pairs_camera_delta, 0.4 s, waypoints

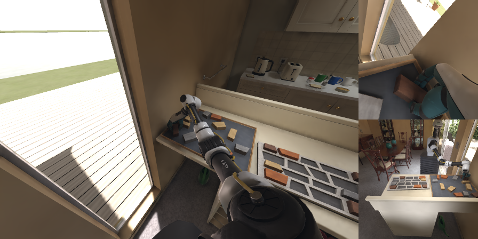R -21 66 816, -2 79 61, -100 1 -5, 35, tips 15 25 125, 24 71 126, 6 79 125, -10 40 66, -21 39 59. Base. Head -38 36. Camera 1463, 2 -79 -61

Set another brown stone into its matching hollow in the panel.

position x=+0 y=-2 z=-1 grip=-22 thumb thumb_x=+6 thumb_y=+44 thumb_z=-20 index index_x=-2 index_y=-20 index_z=-7 middle middle_x=+0 middle_y=-27 middle_z=-8 ring ring_x=+0 ring_y=+0 ring_z=-5 little little_x=+1 little_y=+1 little_z=-4 | base forward=+0 left=+0 turn_left=+0.0 | head pan=+0.1 tilt=+0.0
